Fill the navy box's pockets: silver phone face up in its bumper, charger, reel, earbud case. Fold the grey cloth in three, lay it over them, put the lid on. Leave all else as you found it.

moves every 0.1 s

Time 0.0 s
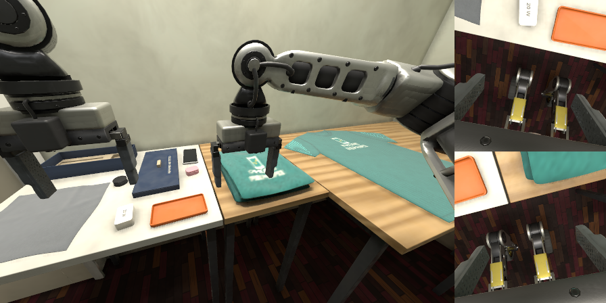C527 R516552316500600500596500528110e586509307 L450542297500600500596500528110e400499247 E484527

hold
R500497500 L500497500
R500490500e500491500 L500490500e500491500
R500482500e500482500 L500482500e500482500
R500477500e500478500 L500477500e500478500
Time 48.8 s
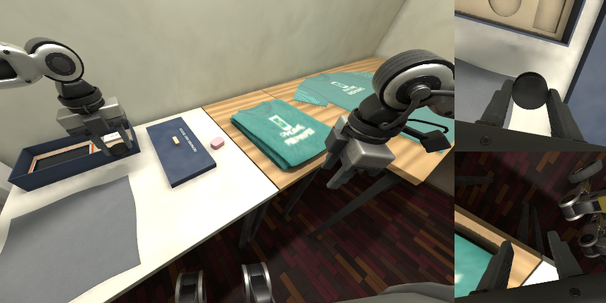C546 R566574300500600500480500402045e629523266 L428574323500600499581500559042e390512263 E494546

L453501524500471500500
L454502523500472501500
L458502521500474501500e502500503
L468501516501480501500
L479501511501487501500
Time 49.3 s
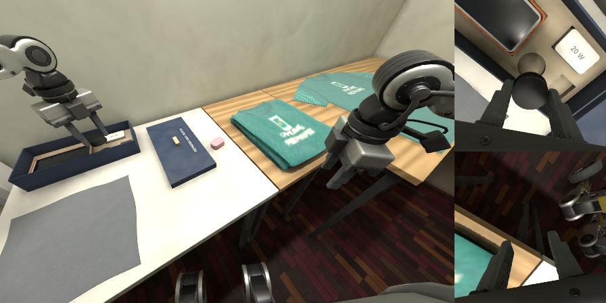C546 R566574300500600500480500402045e629523266 L408575333500600499548501588042e390514264 E494546

L490501506
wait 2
L500500500500500500500
L500500500
L500502499
L500511499500499500500
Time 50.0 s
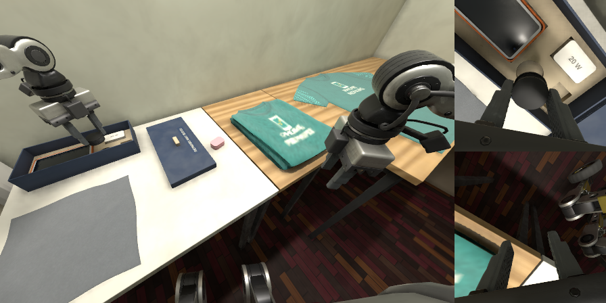C546 R566574300500600500480500402045e629523266 L405575334500600499543501590042e390514264 E494546

L499520499501499500500
L499524500
L500522500
L500516500
L500511500
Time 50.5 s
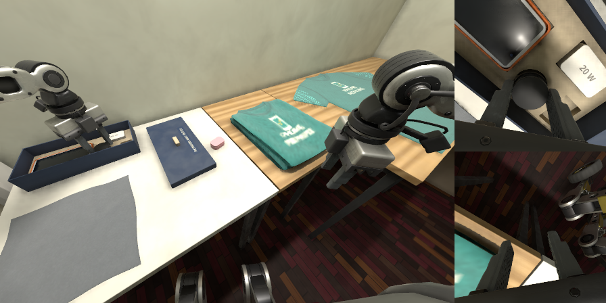C546 R566574300500600500480500402045e629523266 L405586334500600500543500590042e389519265 E494546

L500509500
L500509500
hold
L500501500
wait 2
L500501500500500499510
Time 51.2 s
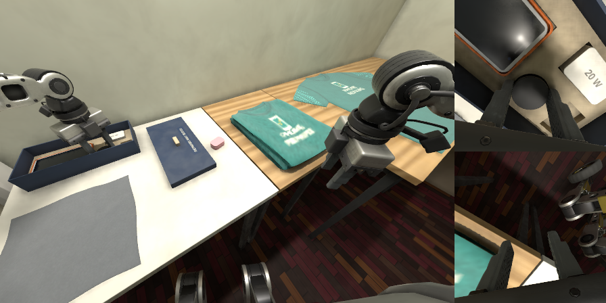C546 R566574300500600500480500402045e629523267 L405590334500600500543500590042e389520265 E494546

L500501500500500499505
hold
hold
L500493500
L500481500e501489499
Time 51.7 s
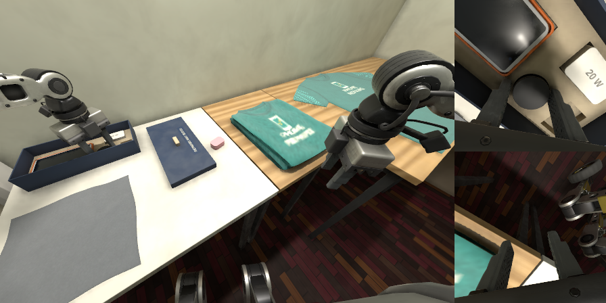C546 R566574300500600500480500402045e629523267 L405590334500600500543500590047e389520265 E494546

L501470497
L502465491
L501471485
L501485482
L501496485
